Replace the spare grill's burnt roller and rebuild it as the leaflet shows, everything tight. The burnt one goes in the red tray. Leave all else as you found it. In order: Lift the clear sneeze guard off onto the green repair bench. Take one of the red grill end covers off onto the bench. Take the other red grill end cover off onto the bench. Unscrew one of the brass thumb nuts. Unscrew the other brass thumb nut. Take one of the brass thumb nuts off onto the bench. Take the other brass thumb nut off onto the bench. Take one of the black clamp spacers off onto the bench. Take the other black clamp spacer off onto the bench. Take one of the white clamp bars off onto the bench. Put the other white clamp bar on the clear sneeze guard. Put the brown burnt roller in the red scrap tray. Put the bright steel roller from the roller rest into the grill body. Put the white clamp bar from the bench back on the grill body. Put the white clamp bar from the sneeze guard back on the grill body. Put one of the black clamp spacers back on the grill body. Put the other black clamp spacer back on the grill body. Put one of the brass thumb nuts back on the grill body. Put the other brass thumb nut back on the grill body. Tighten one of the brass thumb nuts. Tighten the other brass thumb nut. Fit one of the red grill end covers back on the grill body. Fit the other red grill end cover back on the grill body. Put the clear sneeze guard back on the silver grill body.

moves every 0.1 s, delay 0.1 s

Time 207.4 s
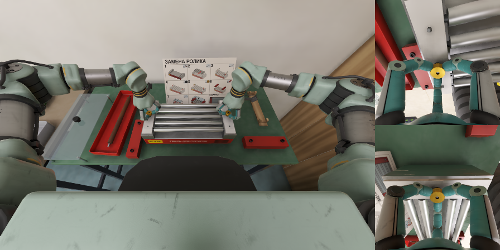C558 R556633351500600501439501421021t500480631i516509632m484509632e612563308 L454633352499600500598500521022t500520632i516491632m484491632e398554313 E500557

R502498499500578500500 L500498498500577500500
R502498498500577500500 L500498498500577500500
R501499498500577500500 L500498497500577500500
R501499498500578500500t500505497i491495494m508495494 L500498497500578500500t500495497i492505495m508503496
R501499498500578500500t500502499i497498498m503498498 L500498497500578500500t500498499i497502499m503501499
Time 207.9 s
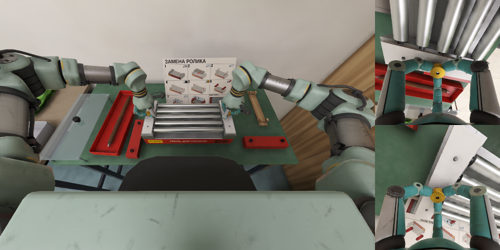C558 R556633351500600500402500520021t500481631i516510632m484510632e612570307 L454633351500600500561500421022t500519632i516491632m484491632e399548314 E500557

R501499498500574500500t500499500i501500500m499500500 L500498498500574500500t500501500i501500500m499500500
R501498498500553500500t500498500i501501500m498501500 L500498498500553500500t500503500i501499500m498499500
Rt500496500i502501500m497501500 Lt500504500i502499499m497499499
Rt500496500i502502500m497501500 Lt500504500i502499499
R500499499i502502499m497501500 Lt500502500i502500499m498499499
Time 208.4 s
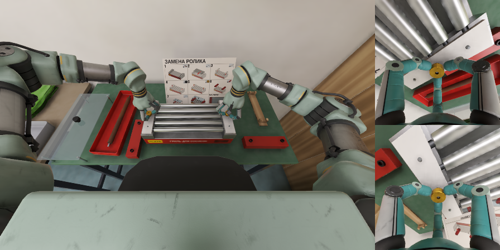C558 R557633351500600500446501584028t500478632i520511633m482512633e610577306 L454633351500600500487500401028t500523632i519489633m481489632e400544315 E500557

Lm499499500
Rm499500500 Li502499500
R499499499500487500500m499500500 L500499499500487500500t500501501m499499501
R499499499500463500500t500499501 L500499498500463500500
R500498499500441500500m499500500 L500499498500441500500
R500498499500428500500 L500498499500428500500
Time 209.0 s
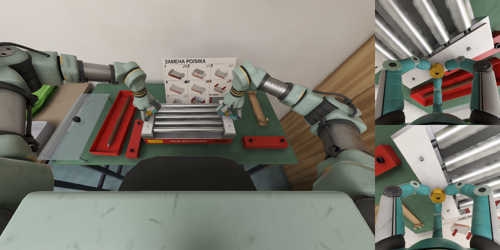C558 R556633351500600499435501576033t500475632i521512632m479513633e610576306 L454633351500600500500500400033t500525632i522488632m479488632e400544315 E500557

R500498499500424500500 L500498499500424500500
R500499499500423500500 L500499499500423500500
R500499499500423500500 L500499499500423500500
R500499498500423500500 L500499499500422500500
R500498498500422501500 L499498499500422501500
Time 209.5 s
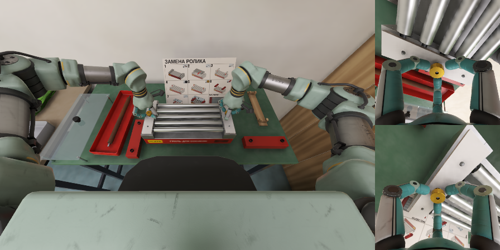C558 R556633351501600500402501479034t500475632i521512632m479512633e612568308 L454633351500600500588500452033t500525633i522488632m479488632e399550314 E500557

R500498498500422501500 L499499498500422500500
R500498499500422500500 L500499499500423500500
R500499499500423500500 L500499499500423500500
R500498499500423500500 L500499499500423500500
R500498499500423500500 L500498499500422501500
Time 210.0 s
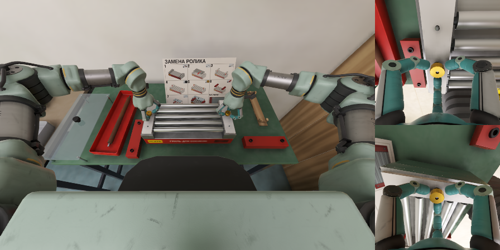C558 R556633351500600500477500403034t500475632i521512632m479512633e612561309 L454633351500600499581500558033t500525633i522488632m479488632e397556313 E500557

R500498499500422500500 L500499498500422501500
R500499499500422500500 L500499498500422500500
R500499499500423500500 L500499499500423500500
R500499499500423500500 L500499499500423500500
R500499499500423500500 L500499499500423500500
